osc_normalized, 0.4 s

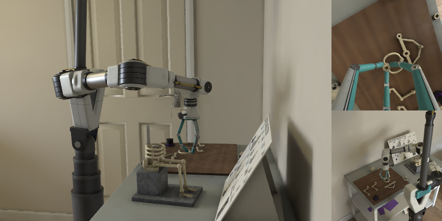R 547 -20 48, -1 -1 -100, -64 77 0, 19, tips 0 -16 199, 13 8 199, -14 8 199. Camera 897 -1583 485, -28 95 -16, 96 28 -3

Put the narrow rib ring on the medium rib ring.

[-0.056, -0.437, 0.311, 0.009, -0.006, 0.768, 0.95, 0.000, 0.000, 0.000, 0.000, 0.000, 0.000, 0.000, 0.000, 0.000]
